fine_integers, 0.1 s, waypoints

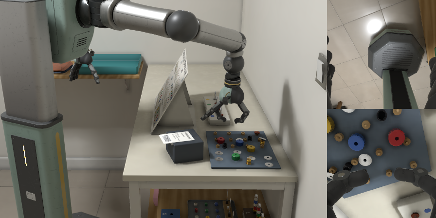R 232 -671 91, 0 0 -100, -10 99 0, 30, tips 0 -25 129, 23 103 129, 0 23 131, -23 97 134. L 454 171 90, 0 0 -100, 0 -100 0, 126, tips 0 76 145, 23 -74 147, 0 -74 147, -23 -74 147. Base. Camera -1171 -1075 721, 83 41 -37, 44 -90 -1
23209,-67062,9094,1606,-31355,-30,2986,0,-2475,12924,2303,10262,12906,0,2281,13098,-2303,9709,13394,45366,17063,9027,-31406,-7,33,12610,0,7575,14486,2303,-7409,14653,0,-7409,14653,-2303,-7409,14653,0,0,0

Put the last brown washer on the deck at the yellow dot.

26759,-69781,8094,203,-31495,16,3104,0,-2463,12929,2303,10264,12977,0,2292,13089,-2303,10109,13093,45418,17065,8982,-31416,-8,17,12610,0,7575,14485,2303,-7409,14653,0,-7409,14653,-2303,-7409,14653,76,22,-2
